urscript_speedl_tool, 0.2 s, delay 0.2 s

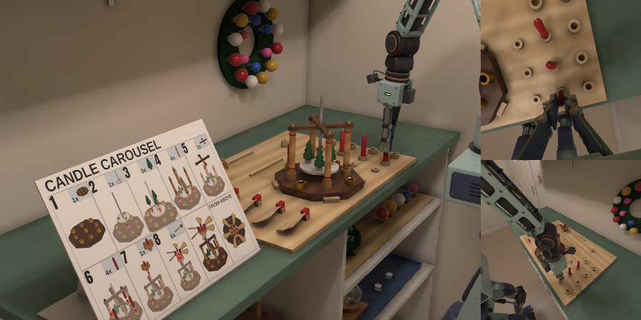R 403 575 1673, -6 100 4, 59 1 81, 13. Base. Camera 649, 0 35 94, 100 0 0

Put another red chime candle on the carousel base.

speedl(in_tool([0.002, 0.000, -0.032, 0.00, 0.00, 0.00]), a=5)
rq_move(239)
set_base([0.000, 0.000, 0.00])
